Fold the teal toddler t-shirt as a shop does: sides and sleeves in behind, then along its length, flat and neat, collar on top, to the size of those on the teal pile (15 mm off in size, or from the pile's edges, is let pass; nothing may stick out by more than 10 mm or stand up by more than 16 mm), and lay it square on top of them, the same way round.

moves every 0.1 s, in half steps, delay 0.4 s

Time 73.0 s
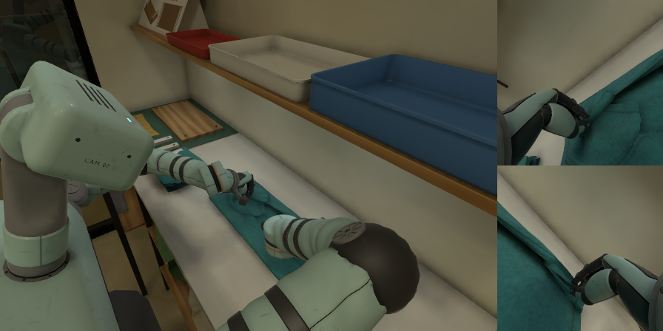C536 R544650372528594519577466554000t513535603i518547604m503547604e530569295 L497647416512597521451524416000t513464603i518453605m503454604e416621426

R493496493501500498500 L493498493
R493496493e497498505 L491498495
R493498493e496498507 L491500495
R493498493499500502500i499493498e494494506 L493500493t501492497
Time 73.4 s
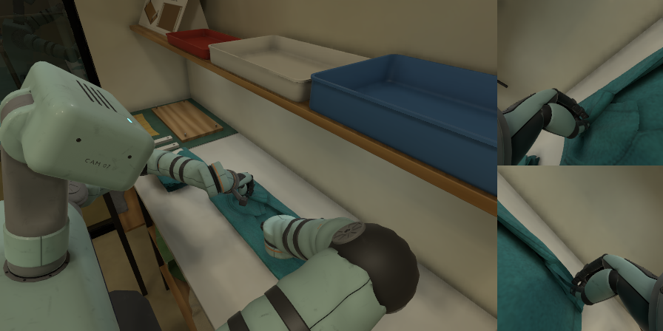C536 R544650371528594519577466554000t513535603i518547604m503547604e530569295 L496648416512597521451524416000t513464603i518453605m503454604e416621426

R494494491496500507500t500504499i499496499m500499500e500494496 L491496492495500504500t500496498i499505498m501500500
R494490491492500514500t500497501i499501500m500502501e504496490 L489494491489500507500t500503500i499500500m500497501
R495494492489500517500t500490501i500506500m500506501 L493494493486500508500t500511501i500494500m500492501
R498492496489500517500t500492502i500504501m500504501 L496492495486500508500t500509502i500496501m500495501
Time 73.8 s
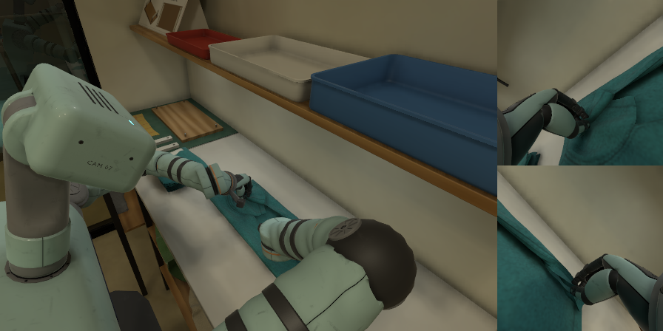C536 R543650370528594519577466554000t513535603i518547605m503547604e529567295 L495648415512597521451524416000t513464603i518453605m503454604e415621426

R498494496487500518500t500490501i500508501m500507501 L496496495488500509500t500511502i500491501m500493501
R498494496487498518500t500496500i500503500m500503500 L498494496488500509500t500505501i500496501m500497501
R498494496489500517500t500494500i500506500m500506500 L498492496486500508500t500506500i500494500m500494500
R498492496491500515500 L497492493486500508500
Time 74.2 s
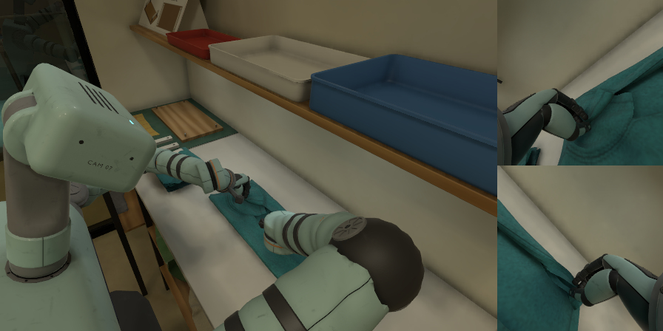C536 R541649369517598512580479556010t513528604i518551605m503552605e529565293 L493648414507599511450513414011t513472604i518449605m503448605e415620427

R493492496494500510500 L496494491
R493496493t500498500 L493496489
R492498490 L491498485
R489498491 L489498484
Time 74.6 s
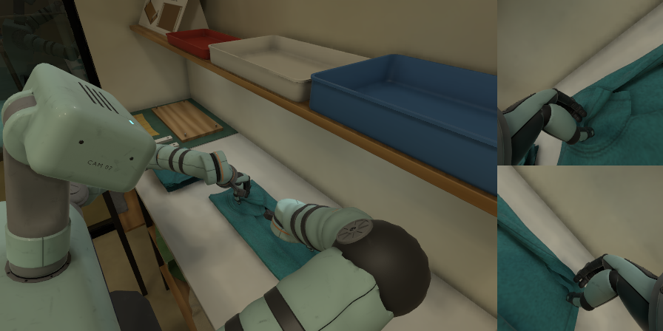C536 R541649368504600503582494557023t513522604i518557605m503558605e529564291 L492647413500600501450501414024t513478605i518443605m504443605e416617427

R486500489 L490498482
R486500489 L488498481
R487500490 L488498481
R486500489 L488498481
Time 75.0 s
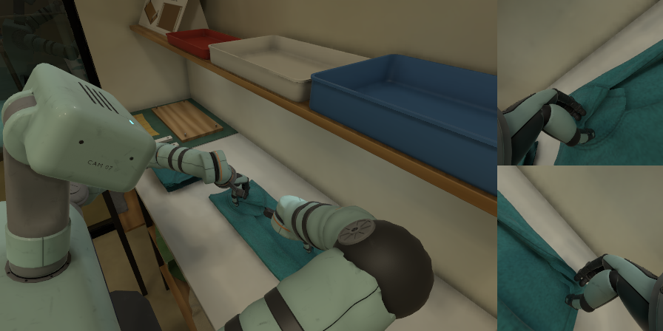C536 R539649367503600503582496557026t513520604i518559606m503559605e529564291 L491648410500600500450500414026t513480605i518442605m504441605e416617427

R486498489 L488498481
R486498489 L488496481
R486498489 L488496481
R486496489 L487496483
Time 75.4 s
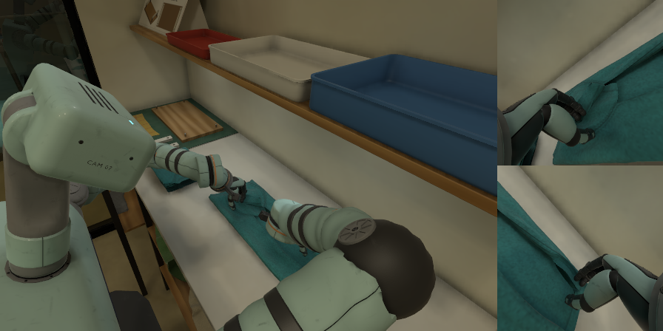C536 R536649365503600503582496557026t513520604i518559606m503559605e529563290 L488648406500600500450500414026t513480605i518442605m504441605e415616428

R487494490 L487494483
R489490491 L489490484
R491486492 L492484486
R493480493 L493480489
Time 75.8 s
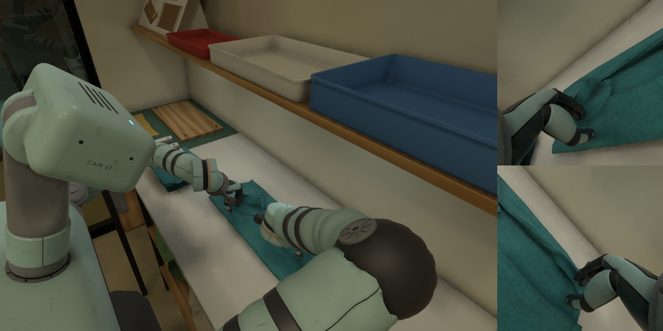C536 R533649363503600503582496557026t513520604i518559606m503559605e529562290 L486648403500600500450500414026t513480605i518442605m504441605e416614428

R494478494 L495476492
R497478498 L499476494
R498484499 L499484497
hold
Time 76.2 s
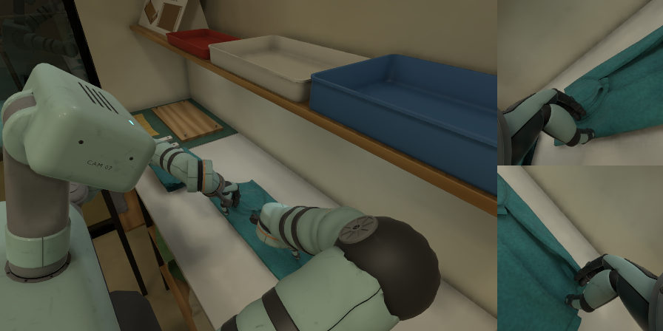C536 R531647362503600503582496557026t513520604i518559606m503559605e529560289 L484646400500600500450500414026t513480605i518442605m504441605e416611428

hold
L499496497
R500496500t500501500i500499500m500499500
R503496507499500502500t500505499i500496499m500498499
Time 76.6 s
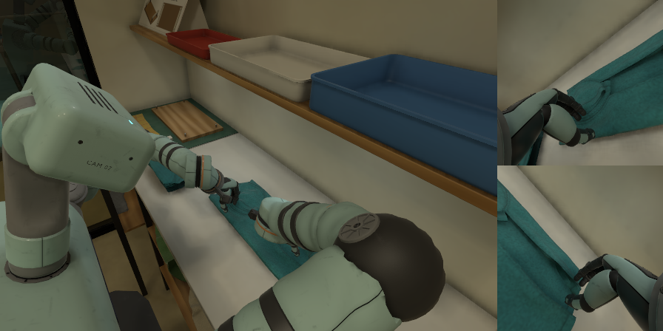C536 R531644362503600503582496557026t513520604i518559606m503559605e528558288 L484643400500600500450500414026t513480605i518442605m504441605e417608429

R505496515498500503500t500502500i500497500m500497500
R507496523497500505500t500502500m500499500
R509496527496500507500t500505499i500497499m500498499
R512496531496500507500t500503500i500497500m500496500
R511496532496498507500t500501500i500498500m500499500
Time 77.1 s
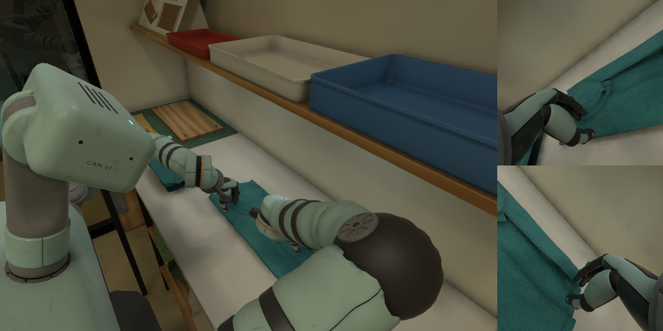C536 R532644363501600502582498557021t513523604i518556605m503557605e528559289 L484643400500600500450500414026t513480605i518442605m504441605e417608429

R510496530496498507500t500504499i500496499m500498500
R509496527497500505500t500502500i500497500m500497500
R508496521498500503500i500499500m500499500
R507498516t501505499i500497499m500498499
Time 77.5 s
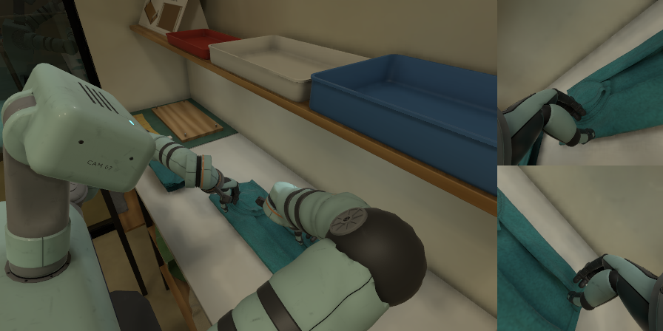C536 R534644370496600497582505557015t513526604i518553605m503554605e527561293 L484643400500600500450500414026t513480605i518442605m504441605e417608429

R504504512t500501500i500499500m500498500
R502510508t500502500i500499500m500499500
R503514507t499498501i500501501m500500501
R502518504t500501500
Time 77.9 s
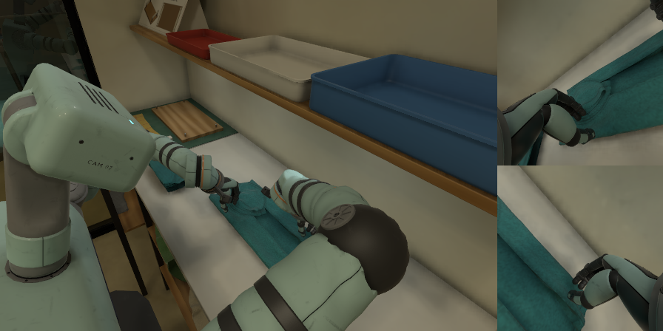C536 R536644376493600495581509557010t513528604i518550605m503552605e526564297 L484643400500600500450500414026t513480605i518442605m504441605e417608429

R500518500t500506498i500496499m500498499
R499514497500500500500t500501500i500499500m500499500
R499508497t500504499i500497499m500498499
R499506497t501507498i499495498m501497499
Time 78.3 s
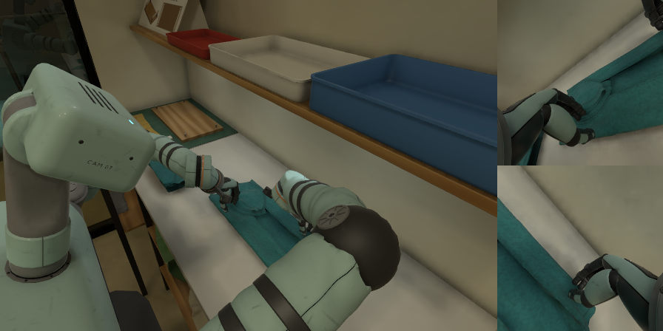C536 R536648378493600495581509557009t513529604i518550605m503552605e526567299 L484643400500600500450500414026t513480605i518442605m504441605e417608429

R499504497t501509497i499494498
R499502497t501506498i500496499
R498500496501500498500t500501500i501500500m499500500
R494498494503500495500t500493502i500504501m499503501
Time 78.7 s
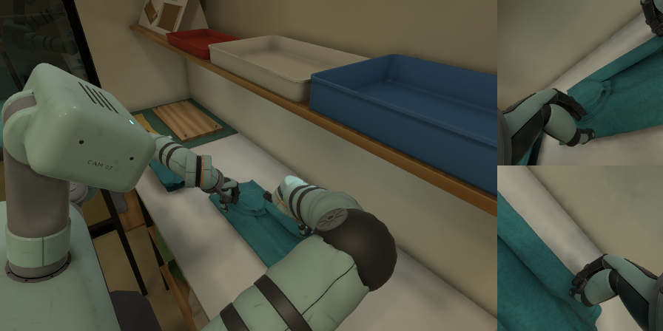C536 R536650378493600495581509557003t513533603i518547604m503550604e526568300 L484643400500600500450500414026t513480605i518442605m504441605e417608429

R493496493503500495500t499488502i500509501m500507501
R494496494502500497500t499490502i500506501m500504501
R496496495502500497500t500490501i500508501m500506501
R496496495t500495501i500503501m500503501
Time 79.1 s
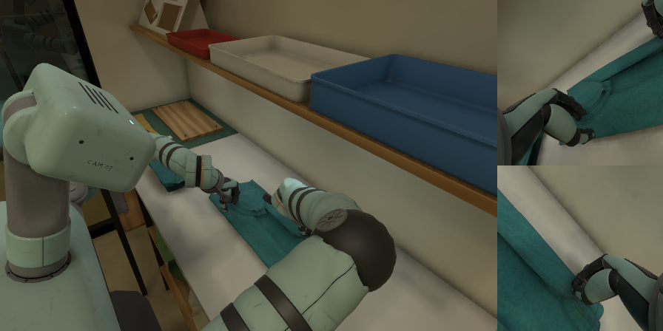C536 R536651378495600496582507557000t513536602i518546604m503548604e526569300 L484643400500600500450500414026t513480605i518442605m504441605e417608429

R494496494t500492500i500506500m500506500
R494496494t500495501i500502500m500502500
R494496494t500491500i500505500m500505500
R494496494t500497500i500502500m500502500
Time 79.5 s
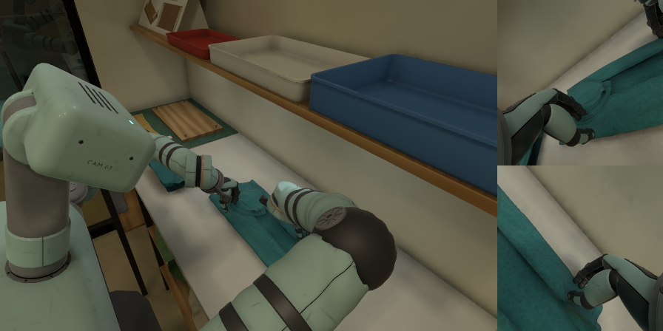C536 R535651377497600497582504557016t513525604i518554605m503554605e526568300 L484643400500600500450500414026t513480605i518442605m504441605e417608429

R496496495503500499500t500496500i500505500m500505500
R495498497t500499500i500502500m500502500
R493498496t500496500i500505500m500505500
R494498494t500498500i500502500m500502500 L499496497
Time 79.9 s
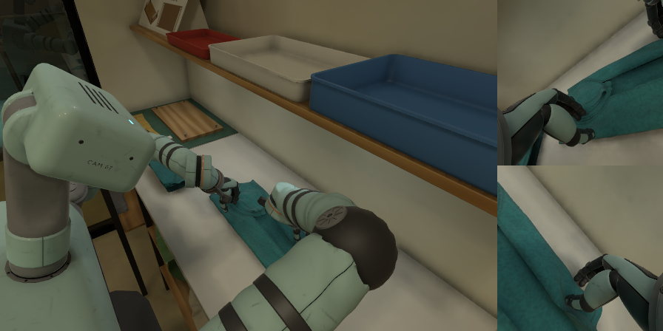C536 R534651376497600497582504557028t513518605i518559605m503559605e526567300 L484643400500600500450500414026t513480605i518442605m504441605e417608429

R496496495t500495500i500505500m500505500 L499492497500504500500
R496496495t500498500i500502500m500502500 L500486496500508500500
R494496494t500495500i500505500m500505500 L499482494500512500500
R494496494t500498500i500502500m500502500 L499480494500516500500
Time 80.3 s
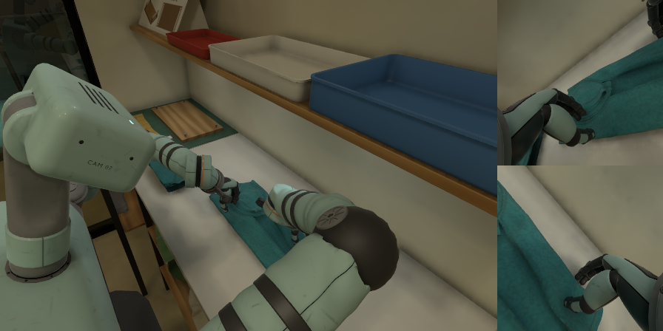C536 R533651376497600499582503558036t512515604i518564605m503564605e526567299 L484643400500600500450500414026t513480605i518442605m504441605e417608429

R496494495t500495500i500505500m500505500 L501478494500518500500
R498490496 L501474494500518500500e494514499
R499480497 L500472493500520500500e494516499
R498472499 L500474493500522500500
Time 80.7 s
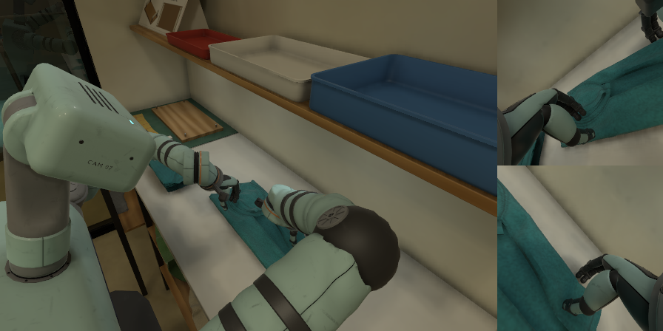C536 R533651375497600499582503557044t512511604i518568605m503568605e526566299 L484640399500600500442500418026t513480605i518442605m504441605e416608429

R498464499 L500474493500520500500
R499458497 L499474494500520500500
R500458496 L499476494501518498500
R499460497 L500478493501516498500
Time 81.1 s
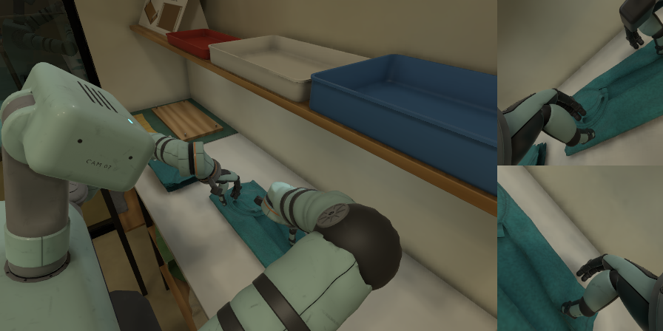C536 R532648375497600498582503558050t512508604i518571605m503571605e526565298 L485636398500600500432500427026t513480605i518442605m504441605e414610429

R499468497 L500482496500514500500
R501474498 L500486496500510500500
R499484497
L499494497500502500500
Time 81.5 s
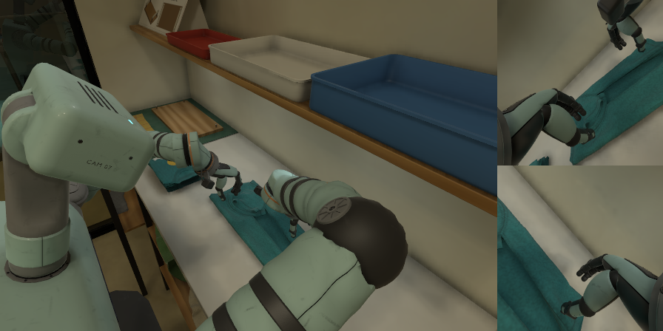C536 R532639375497600499582503558051t512508604i518571605m503571605e525560296 L485630398500600500421500439026t513480605i518442605m504441605e412610429

R498496499
L499496497
hold
hold
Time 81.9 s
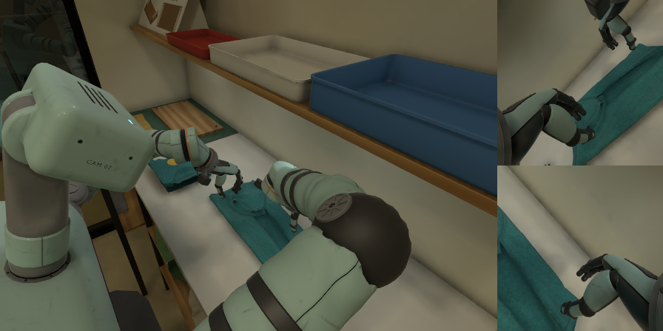C536 R532636375497600498582503558051t512508604i518571605m503571605e524558295 L485629397500600500418500443026t513480605i518442605m504441605e412610429

hold
L500496496
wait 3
B500504500
B500514500
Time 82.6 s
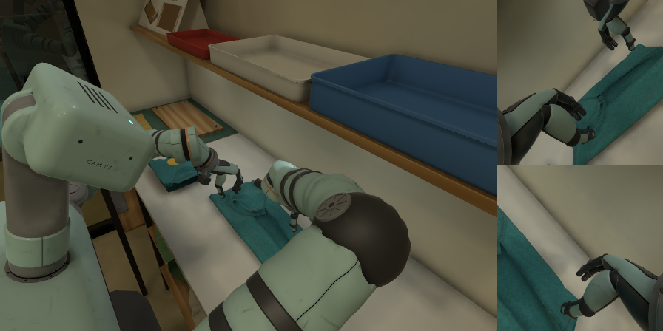C536 R532636375497600498582503558051t512508604i518571605m503571605e524558295 L485629397500600500418500443026t513480605i518442605m504441605e412610429

B500529500
B500542500
B500551500
B500556500
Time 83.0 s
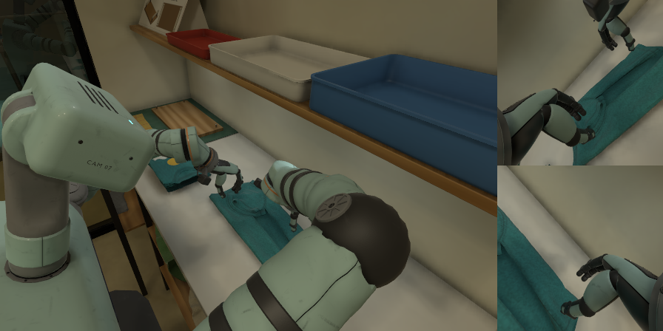C536 R532636376497600499582503558051t512508604i518571605m503571605e524558295 L485629398500600500418500443026t513480605i518442605m504441605e412610430

B500555500
B500550500
B500540500
B500528500
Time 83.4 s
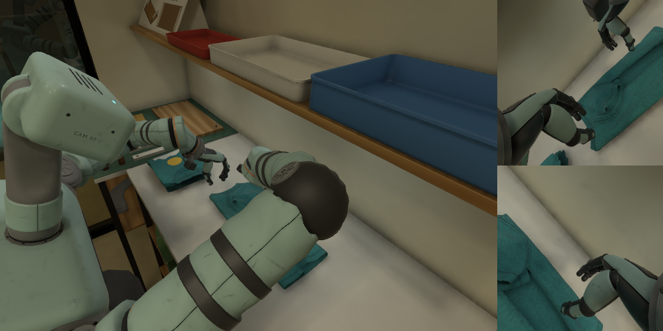C536 R520636392497600498582503558051t512508604i518571605m503571605e514558309 L473629414500600500418500443026t513480605i518442605m504441605e402610444

B500513500
hold
hold
hold
